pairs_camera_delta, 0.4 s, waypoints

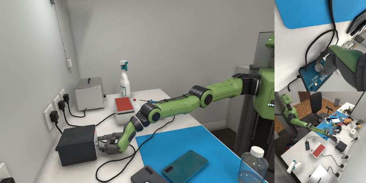R -135 199 575, -98 12 15, 0 79 -61, 4, tips 0 33 125, 29 60 126, 7 45 70, -10 41 62. Camera 411, -6 -94 -33

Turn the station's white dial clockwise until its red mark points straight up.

position x=-1 y=+0 z=+0 rotation rx=+0.0 ry=+0.2 rz=-0.5 grip=-4 thumb thumb_x=+8 thumb_y=+7 thumb_z=+0 index index_x=-4 index_y=-7 index_z=-2 middle middle_x=+0 middle_y=+0 middle_z=-1 ring ring_x=+0 ring_y=+0 ring_z=+0
